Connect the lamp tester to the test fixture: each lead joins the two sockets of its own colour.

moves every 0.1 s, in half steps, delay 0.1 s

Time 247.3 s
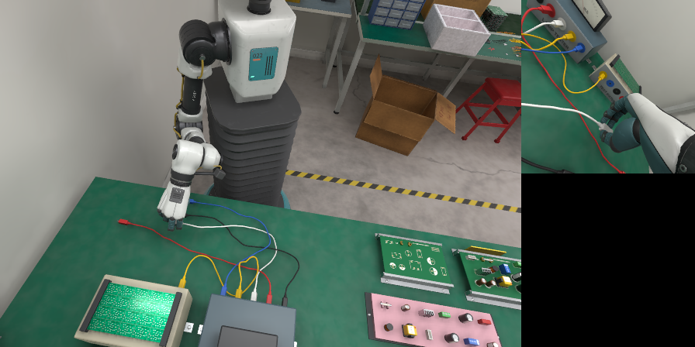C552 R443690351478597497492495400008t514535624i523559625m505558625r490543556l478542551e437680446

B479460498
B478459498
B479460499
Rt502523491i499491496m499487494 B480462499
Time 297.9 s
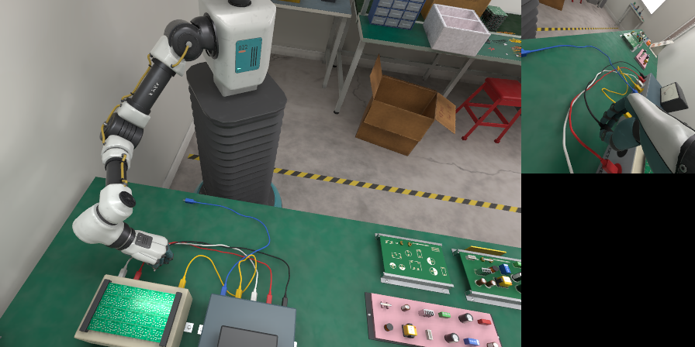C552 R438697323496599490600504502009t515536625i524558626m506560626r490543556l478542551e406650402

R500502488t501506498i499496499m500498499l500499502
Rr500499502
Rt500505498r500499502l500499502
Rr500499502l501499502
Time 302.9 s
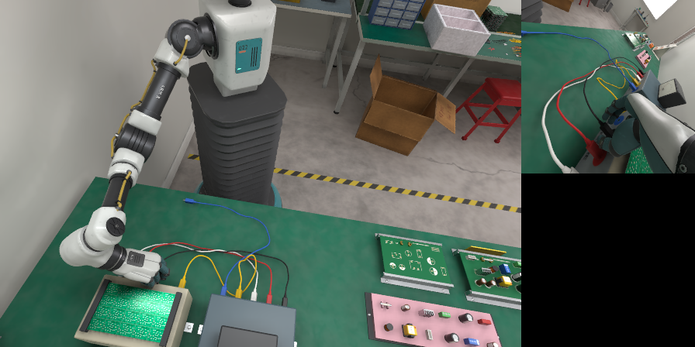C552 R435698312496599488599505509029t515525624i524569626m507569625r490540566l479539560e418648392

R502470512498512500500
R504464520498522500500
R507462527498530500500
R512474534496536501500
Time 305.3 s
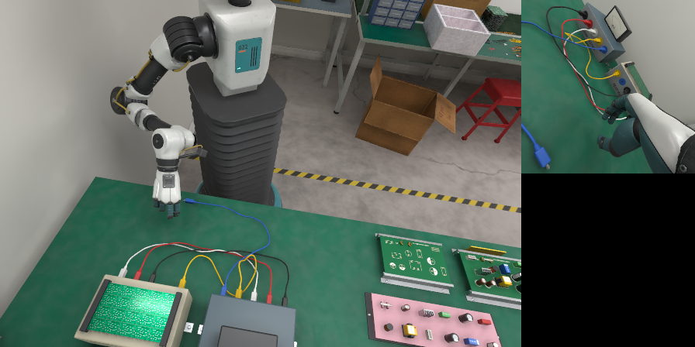C552 R439694370480598493518496402029t515525624i524569626m507568625r490540566l479539560e395660459

R476522614498530502500
R480520593498526502500
R487516563498520502500
R494510532
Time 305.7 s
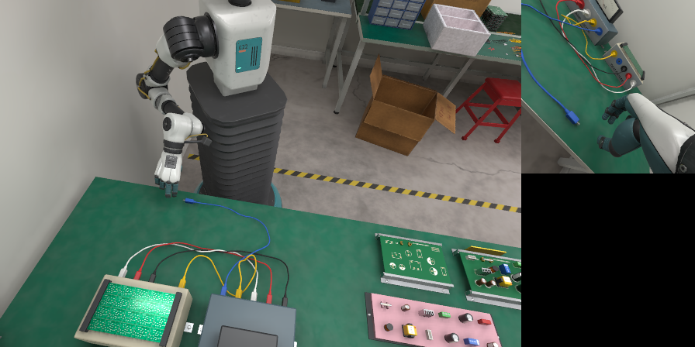C552 R435698389478597495501495400029t515525624i524569626m507568625r490540566l479539560e408661485

hold
hold
hold
R504498499
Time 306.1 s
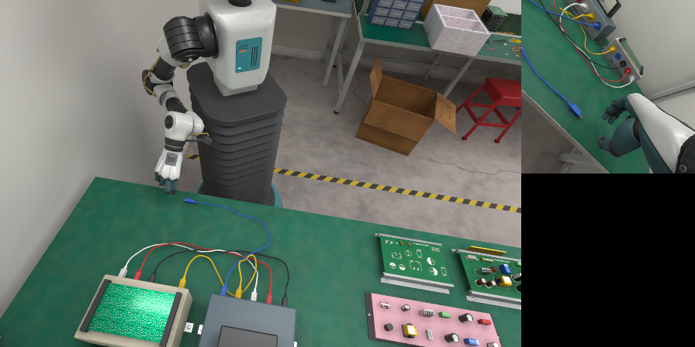C552 R435699390478597495499495400029t515525624i524569626m507568625r490540566l479539560e409661487

hold
hold
R506500497
hold
R506500497
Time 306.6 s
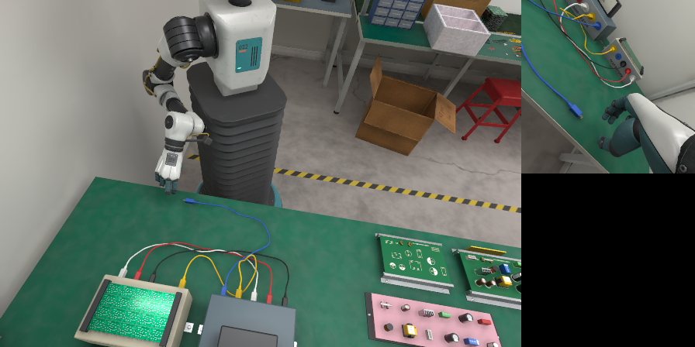C552 R435699390478597495499495400029t515525624i524569626m507568625r490540566l479539560e410661487

hold
hold
hold
B502503498
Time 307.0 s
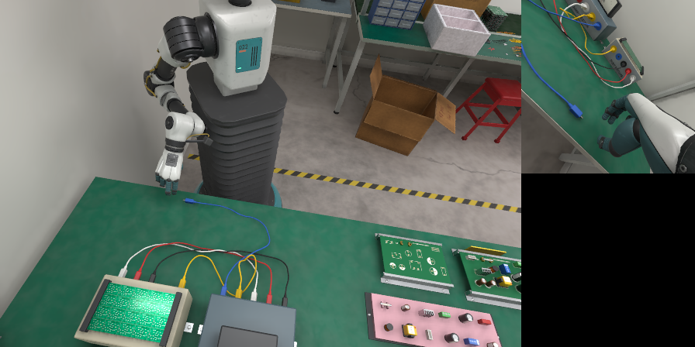C552 R435700390478597495499495400029t515525624i524569626m507568625r490540566l479539560e410662487

B510510490
B521522479
R512496498500502500500 B532532469
B538539464
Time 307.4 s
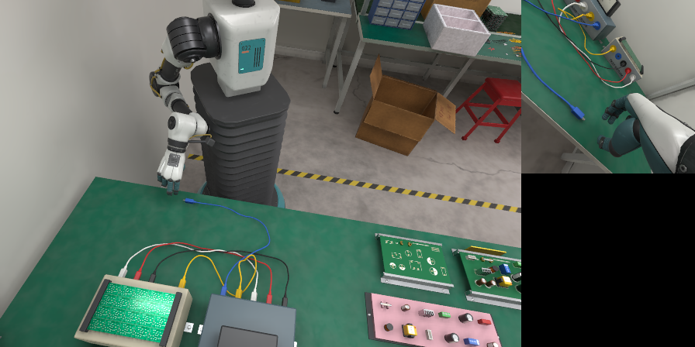C552 R440700389478598496494495400029t515525624i524569626m507568625r490540566l479539560e423663488

B539539463
B535535466
B527527473
B515515485
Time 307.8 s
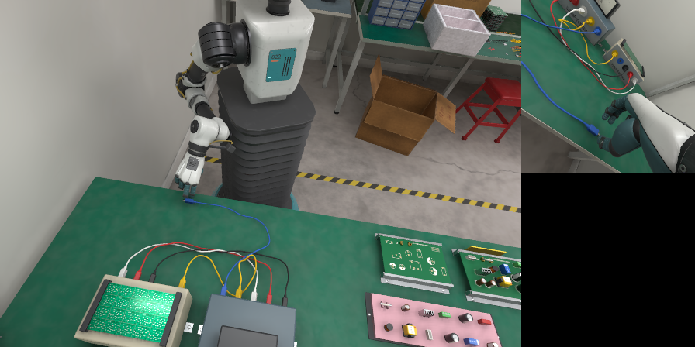C552 R454699386477597499484495401029t515525624i524569626m507568625r490540566l479539560e442661487

hold
hold
hold
R502498499
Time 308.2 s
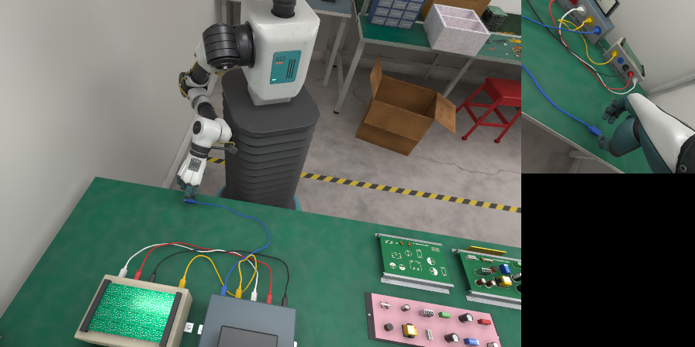C552 R453700387478598499483495402029t515525624i524569626m507568625r490540566l479539560e443661487

hold
hold
hold
hold
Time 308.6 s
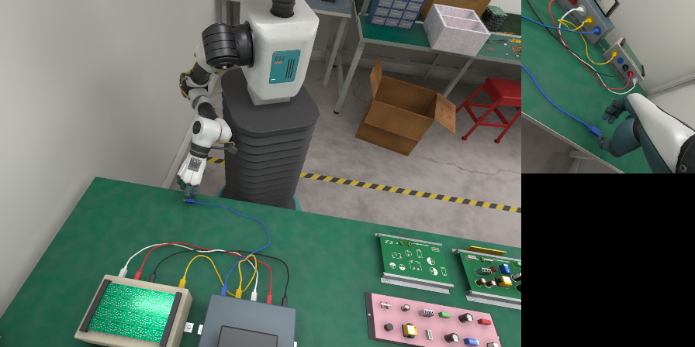C552 R454699386478597499483495402029t515525624i524569626m507568625r490540566l479539560e444662487

hold
R496518495500498500500
R492540488
R489558487500496500500
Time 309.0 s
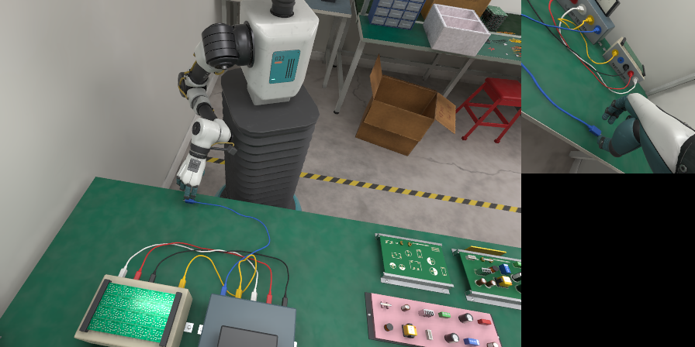C552 R452703386478597499484495401029t515525624i524569626m507568625r490540566l479539560e441660486

R492558488500496500500
R495546493
R501528496
hold
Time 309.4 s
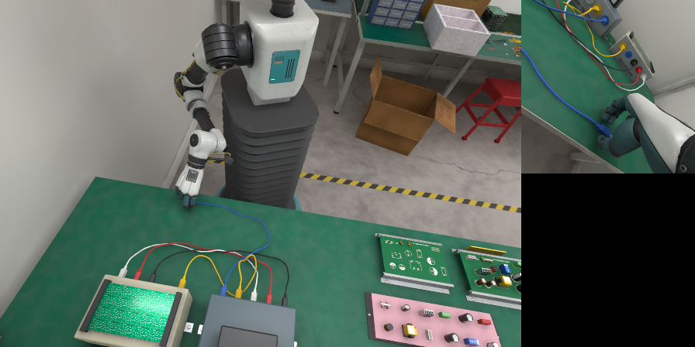C552 R451713384478598498485495401029t515525624i524569626m507568625r490540566l479539560e440661485

R504502499
Rt501501500
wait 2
R500502500501502502500t501512500i500489500m500489500
R500502500501504502500t502512497i499493498m499494498r500500499l500500499
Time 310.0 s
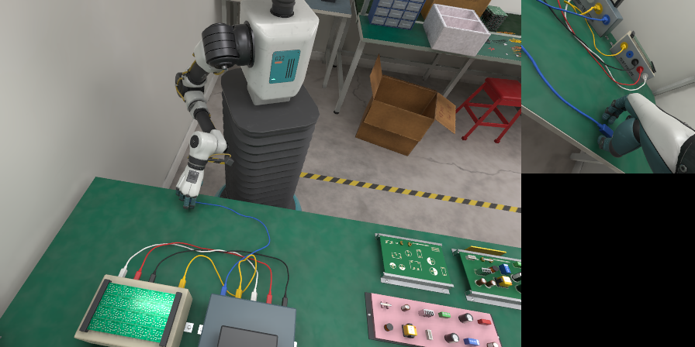C552 R451713384478597498485495401026t514525625i524567626m507567626r490540566l479539560e441661485

Rt504532489i498484495m499485494r500500497l501500498
R501502502t506544475i496475489m498478488l501500497
R503500501500502500500t506543474i496474489m499476488r500500497
Rt506541474r500500497l501500497
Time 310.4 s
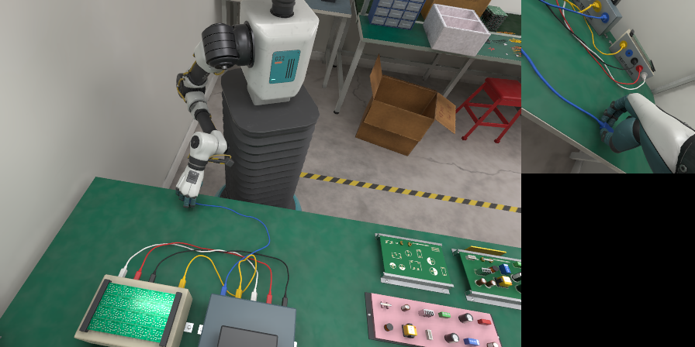C552 R450713384477597498484495402006t516538622i527558624m508560624r490540563l479539557e442661485

R503500501i493479490m496476487r500500497
Rt507543472i495476489r500500497l501501498
Rr500500497l500500498
R502498499t506541475i496476490m499478489l500500498
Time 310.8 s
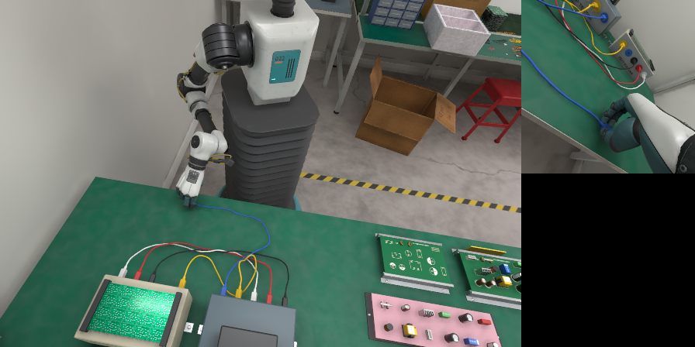C552 R451713384478597498483495402006t517538623i523559625m506558624r491540560l480539554e442661485

R502486499503492501500t505538478i497478490m499481490r500501497l500500498
R503470497502484499500t503535481i498480491m499483491
R504452488502476499500t502531485i497481492m500484492l500501499
R509446478502472499500t500524490i496486495m500488494r499501498l500501498
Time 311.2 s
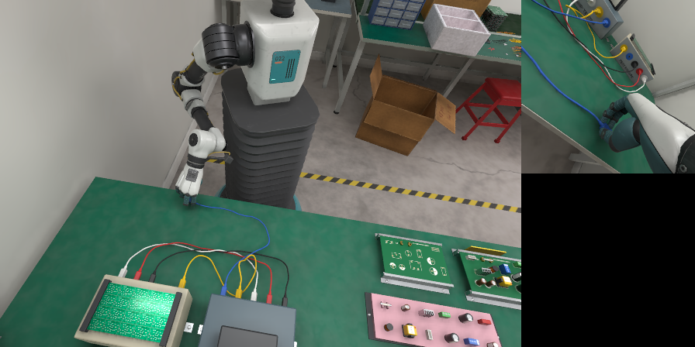C552 R451710384478598498490495401006t518537623i526558625m507558625r491541557l479539552e438659484

R515454459503466501500t500517494i496490497m499491496
R521466440504460501500t500514496i498492498m503493498r499501499l500501499
R523474428504458501500t500513497m501493498r500502499l500501500
R525476426504458501500t500513496m500493497r500502500
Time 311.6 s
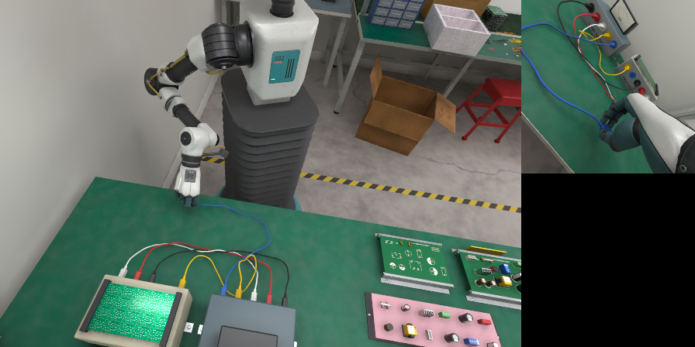C552 R453701373479598494517498402008t516536624i524559626m506558626r490542556l478541551e414648466

R525478427503458501500t500510497i499494498m500495498l500501500
R525478426503458501500t500508497i499495498
R525478426504458499500t500507498i499496499m500496499l500500501
R525478426504458499500t499506498m500497498r500500501
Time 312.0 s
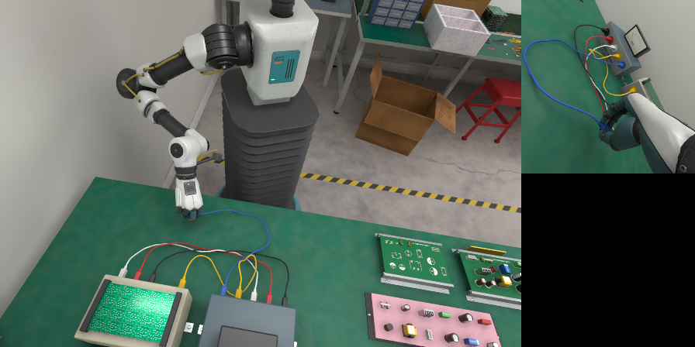C552 R457698359481598491544501410008t516535625i524558626m506558626r490543556l478542551e404638445

R523478426504458499500t500507498r500499502l501499502
R523480428502458499500
R515482440502458499500r500499502
R506488451502458499500t500510497i499495498m500495498
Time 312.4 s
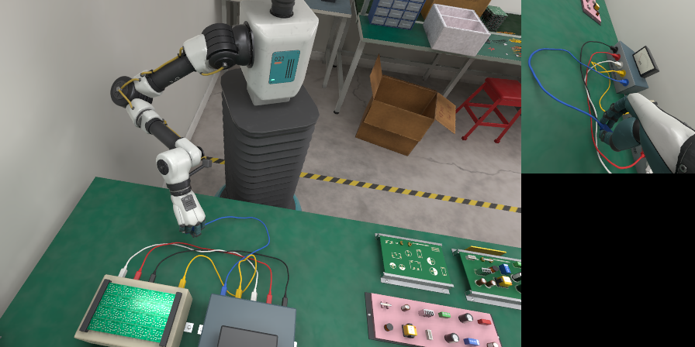C552 R460694345484598489567502426009t516535625i524558626m506558625r490542558l479541553e407641434

R491492463504456501500t501511497r500501499l500500499
R485496469504458501500i499494498l500501499
R482496472504458501500t501512496m499494498r500501498
R482496474504458499500t501512496l500501499
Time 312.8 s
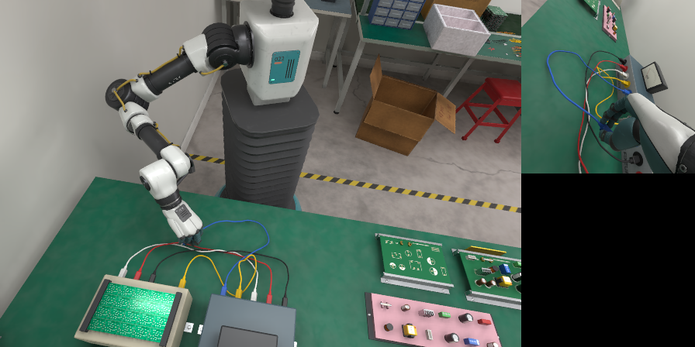C552 R457693338487598487585504448008t516535625i524558626m506558625r490543557l478542552e406637426

R484496474504458499500
R482496474502458499500t501511497
R484496474503456501500t501508497i498495498m500495498
R482496472503456501500t500507498m500496498
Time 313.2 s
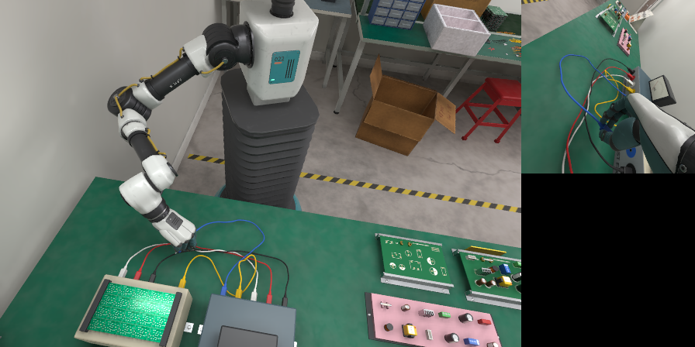C552 R453693333491599486597505474008t516535624i524558626m506558626r490543557l478542551e410641419

R484498472504458501500i499496499r500500501l501499501
R484502472504460501500t501509498
R488506472503468501500t501512496i499494498m500495498
R494508477501478502500r499500499
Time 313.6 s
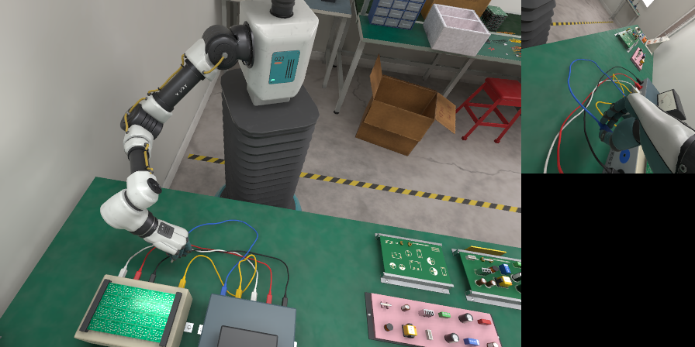C552 R450694327495599487600505501008t516535625i524558626m506558625r490543557l479541552e421649409

R500504487501490502500t501510497m500495498l500501499
R501500497500496500500i499495498
R501496502i499494498
Rt501511497
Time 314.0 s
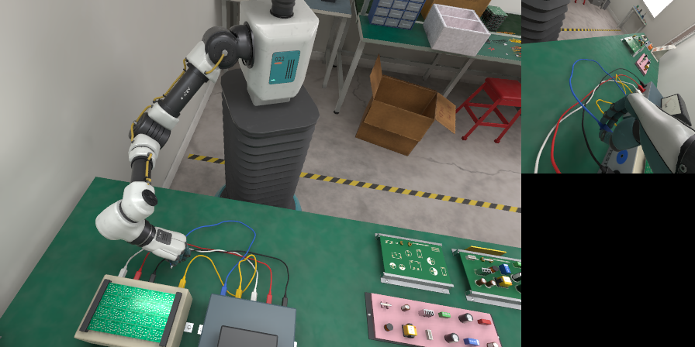C552 R450695325496599487600505506008t516535624i524558625m506558625r489543556l478542551e424650406

hold
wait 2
R499494504t501509497i499495498
R498494505m500496498
hold
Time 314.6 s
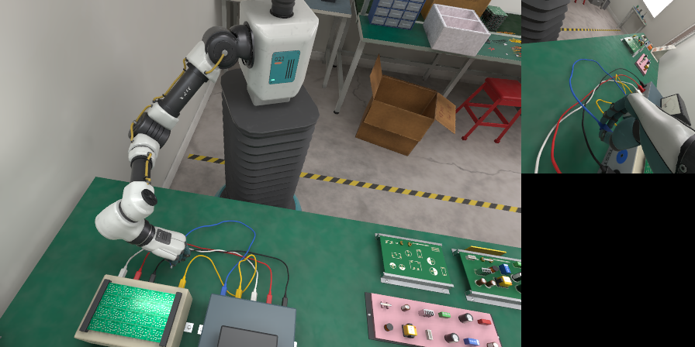C552 R449695326496599487600505506008t516535625i524558625m506558625r489543556l478542551e423650406

hold
Rt501512496i498493498m500494498
Rt501514496
R500502494503498501500t501515495i498492497m500493497
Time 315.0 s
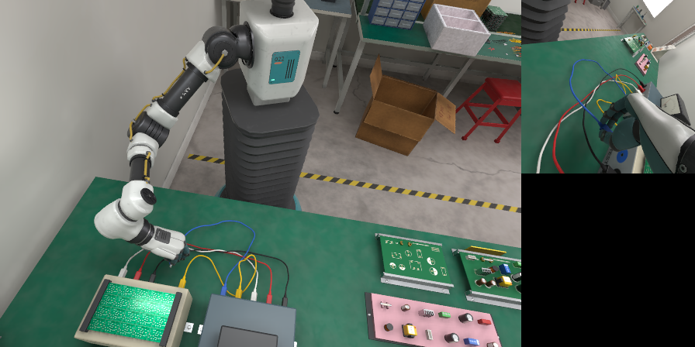C552 R449695326496599487600505506008t516535624i524558626m506558626r489543556l478542551e423650406

R497512473506496500500t501514495i498492497
R498520458508494499500t501512497i499493498m499494498
R501518455506494500500t501512496
R501512466t501513496
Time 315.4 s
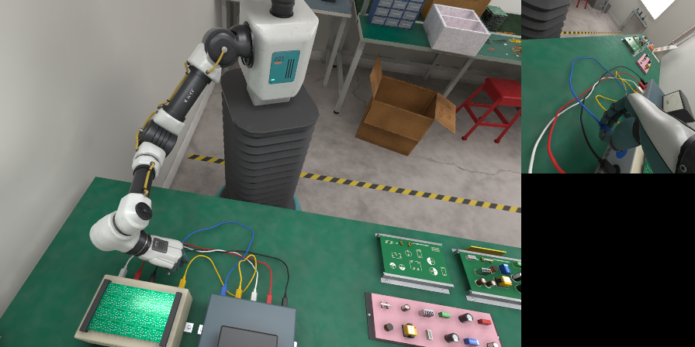C552 R448698319497600491600504509008t516535625i524558626m506558626r489543556l478542551e434652396

R500504483t501512496
R499498498500500500500t500509497i499495498m500496497r500501499
Rt500505499i499497499m500497499r500500501
Rr500499502l501499502
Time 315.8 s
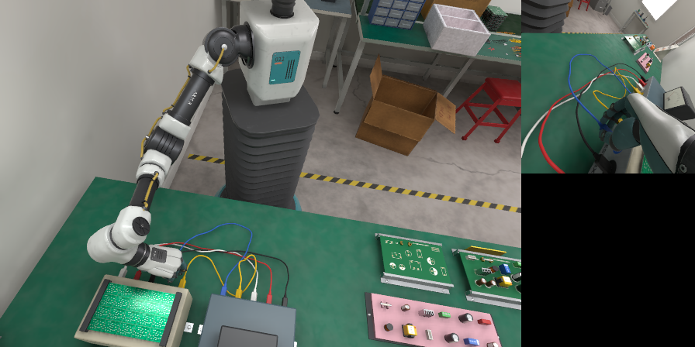C552 R448699317497600492599504510008t516535625i524558626m506558625r490543556l478542551e437651393

Rt500507498i499496499m500497499r500499503
R501496496496502501500t500506498i499497499
R500494487494502502500l500499501
R498492484m500498499r500499501l500499501
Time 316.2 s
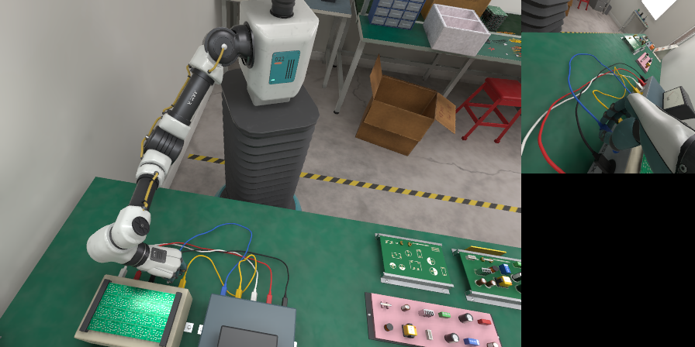C552 R448699316496599490600504509009t516534625i524559626m506558626r490542559l479541553e437651393

R498494482496498499500
R496496482498494501500t500508498i499496499m500497499
R495496485500492500500t501509497i499495498m500496498r500501499l501501499
R497494491500494500500t501510497i499494498m500495498r500501498
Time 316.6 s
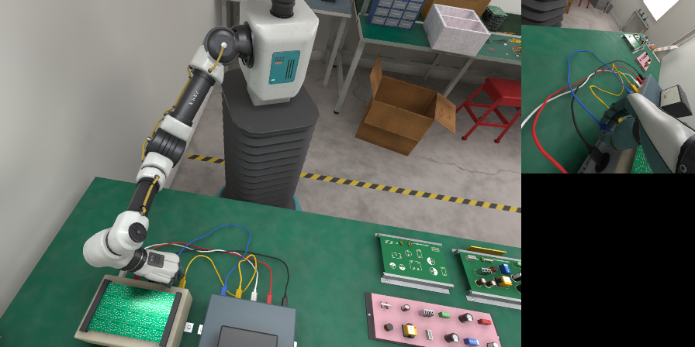C552 R447699312497599489599504512009t517535624i524559626m506559626r490541560l478540554e441649388

Rt500509497l501501498
Rt499511497i498491497m500493497r500501498l500501498
Rt499514495i498489496m500491496r500501498
hold
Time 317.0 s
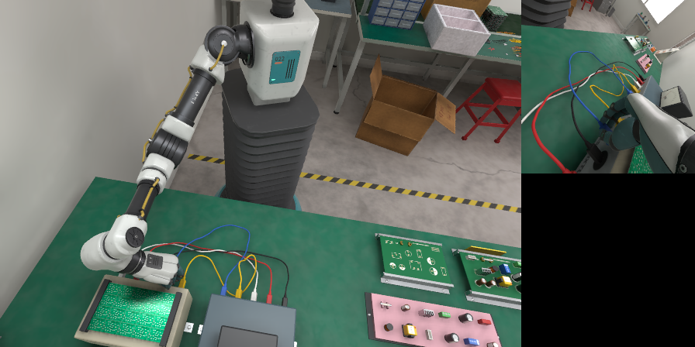C552 R447699312497599489599504513008t517536624i524560626m506559626r490542557l478541552e442648387

R501496496498498501500t499512496i498491497m499492496
R497494492494494502500t499511496
R495494487492492503500
R492492484494492502500
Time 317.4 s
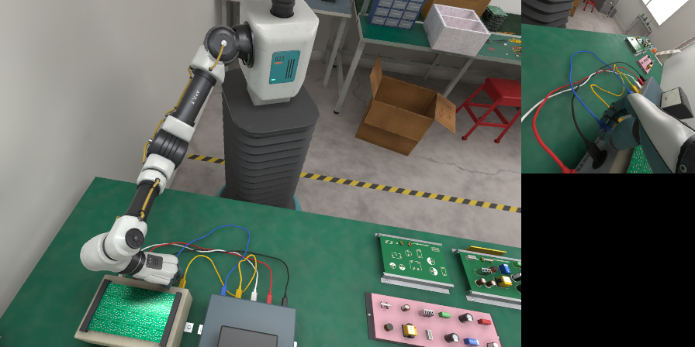C552 R446699311497599488599505516008t517536624i525560626m506559626r490543556l478542551e442647386

R494492483497492503500t499512496i498490497
R495494487498496507500t498514496i497487496m500490496
R498494488499498509500t498514495m499488494
R496494489t497512496m499488495r500500499
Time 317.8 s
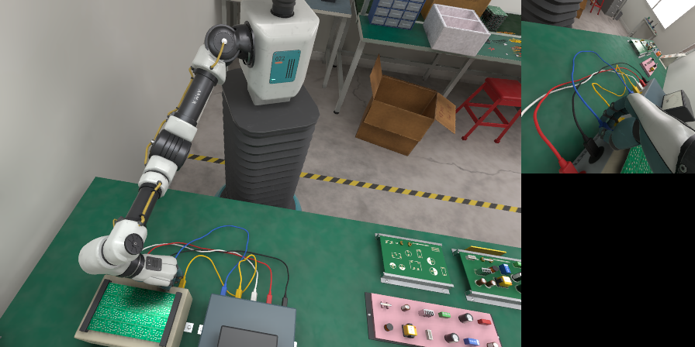C552 R446699310495599488598507520007t519539624i526562627m506560626r490543556l478542551e445645383

Rt496508497i497488496m499491496
Rt497508497i497490497m500492497
Rt497505498m500493497
Rt497504498i497491497m500494497
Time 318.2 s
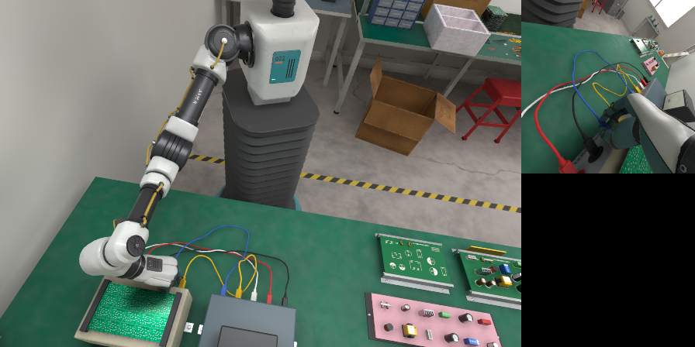C552 R446699310494599489597508521008t519539624i526563627m506561626r490543556l478542551e446645382

R498496494496506499500t497503499r500500501
R500498500495508498500t497505498i497489497m500492496
R502498506494512496500t498510497i497486496m500490496
R503498509496512495500t500518493i496483495m499487494
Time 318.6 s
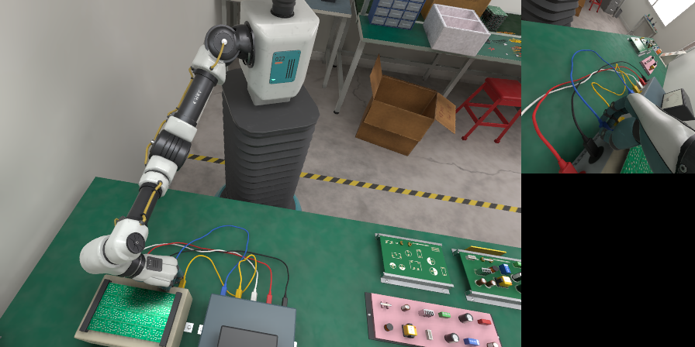C552 R446699310496599487598507517008t517538624i525562626m506560626r490543557l478542551e443647385

R503496509t501520492m499486494
Rt501518493i497487496m499489495r500500499
Rt502516494i498489497m500490496
Rt501508497i499493498m500494497l500500499
